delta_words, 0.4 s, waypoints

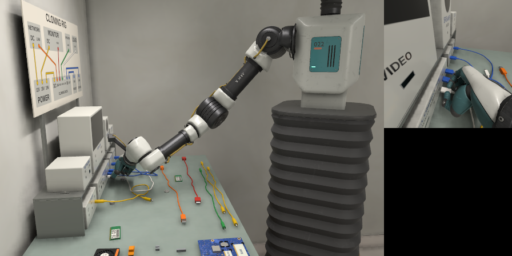R -319 445 1151, -58 81 0, -4 -3 100, 2, tips 17 33 107, 18 57 109, 7 45 63, -10 43 56, -22 42 51. Base. Camera 470, 0 21 98, 100 0 0

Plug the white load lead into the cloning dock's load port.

R left 3 cw 2 close 2t504526482i506476481m500501500r500501500l501499500 B500500500
